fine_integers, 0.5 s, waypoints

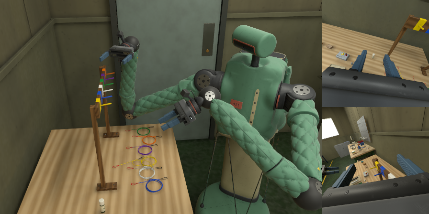R 502 -572 1371, 98 16 -7, 16 -99 0, 110. L 681 -204 1230, 59 -67 -45, -76 -65 -5, 45. Camera 1506 249 1842, -76 -42 -49, -49 87 0
50176,-57159,137102,-22137,-1819,-20594,11000,68117,-20390,123010,21444,-10350,13519,4546

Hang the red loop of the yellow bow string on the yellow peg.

50164,-57151,137103,-22123,-1838,-20612,11000,62441,-35118,109955,24638,-10179,10403,4546
